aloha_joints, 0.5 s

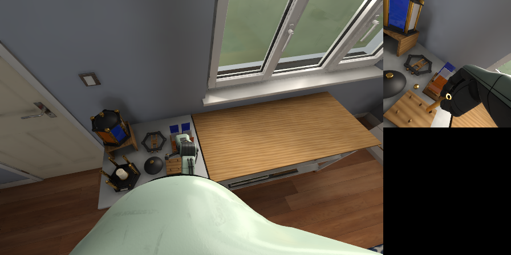R joints 9 -6 110 7 -67 -12, 535 -28 938, 1 0 -100, 100 4 1, 7, tips 19 41 148, 31 65 150, 8 69 150, -13 49 71. Torso joints 818. Base. Camera 101 -14 1787, 56 -10 -82, -18 -98 0
[0.154, -0.107, 1.915, 0.126, -1.165, -0.204, 0.06, 0.019, 0.041, 0.148, 0.031, 0.065, 0.150, 0.008, 0.069, 0.150, -0.013, 0.049, 0.071, 0.818, 0.000, 0.000, 0.000]

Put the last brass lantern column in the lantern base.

[-0.204, -0.178, 2.017, -0.106, -1.196, 0.170, 0.00, 0.020, 0.054, 0.144, 0.029, 0.059, 0.148, 0.007, 0.062, 0.147, -0.014, 0.052, 0.068, 0.818, 0.000, 0.000, 0.000]
